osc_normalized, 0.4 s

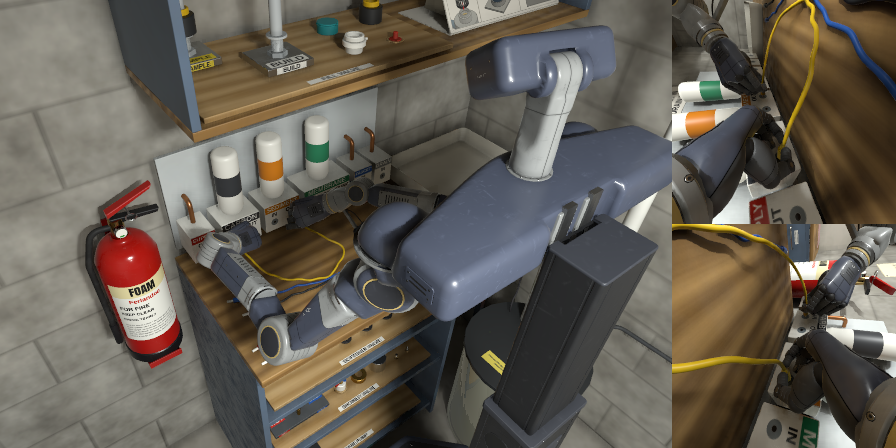R 670 35 69, 73 -2 -68, 3 100 0, 1, tips 17 34 107, 19 57 108, 7 44 70, -10 40 62, -21 40 56. L 669 220 69, 73 -1 -68, 2 100 0, 0, tips 19 -35 107, 19 -56 108, 7 -44 71, -10 -40 62, -21 -39 56. Base. Camera -330 622 1040, 62 -45 -65, -58 -82 1

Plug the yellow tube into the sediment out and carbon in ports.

[0.060, 0.004, 0.008, 0.000, 0.000, 0.000, 1.00, -0.001, 0.006, -0.003, 0.004, -0.007, -0.002, 0.000, 0.000, -0.024, 0.001, 0.003, -0.019, -0.004, 0.001, -0.016, 0.060, 0.000, 0.007, 0.000, 0.000, 0.000, 1.00, 0.000, -0.006, -0.006, 0.001, 0.008, -0.003, 0.000, -0.001, -0.024, 0.001, -0.003, -0.018, 0.000, -0.003, -0.018, -0.002, 0.000, 0.001]
